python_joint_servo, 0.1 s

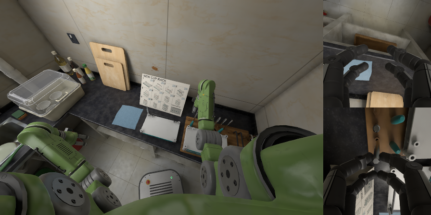R joints 18 2 50 55 129 136 -44, 520 -344 166, 0 0 -100, -90 43 0, 8, tips 19 -13 147, 18 11 146, -18 7 145, -18 -7 145. L joints 44 -10 40 93 126 156 -30, 397 435 205, 22 -6 -97, 26 96 0, 32, tips 18 24 146, 18 -24 147, -18 -24 147, -18 24 147. Torso joints 800. Base. Camera 105 -11 858, 57 -9 -81, -16 -99 0
right.servo_j([0.322, 0.031, 0.873, 0.964, 2.245, 2.377, -0.775])
right.gripper.move(0.008)
right.move_thumb(0.019, -0.013, 0.147)
right.move_index(0.018, 0.011, 0.146)
right.move_middle(-0.018, 0.007, 0.145)
right.move_ring(-0.018, -0.007, 0.145)
left.servo_j([0.770, -0.172, 0.701, 1.617, 2.194, 2.718, -0.523])
left.gripper.move(0.032)
left.move_thumb(0.018, 0.024, 0.146)
left.move_index(0.018, -0.024, 0.147)
left.move_middle(-0.018, -0.024, 0.147)
left.move_ring(-0.018, 0.024, 0.147)
torso.move(0.800)
base.move(0.000, 0.000, 0.000)

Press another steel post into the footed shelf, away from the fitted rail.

right.servo_j([0.254, -0.039, 0.953, 0.996, 2.181, 2.464, -0.771])
right.gripper.move(0.000)
right.move_thumb(0.019, -0.010, 0.146)
right.move_index(0.018, 0.006, 0.144)
right.move_middle(-0.018, 0.006, 0.145)
right.move_ring(-0.018, -0.006, 0.145)
left.servo_j([0.771, -0.172, 0.701, 1.616, 2.195, 2.718, -0.524])
left.move_thumb(0.018, 0.024, 0.147)
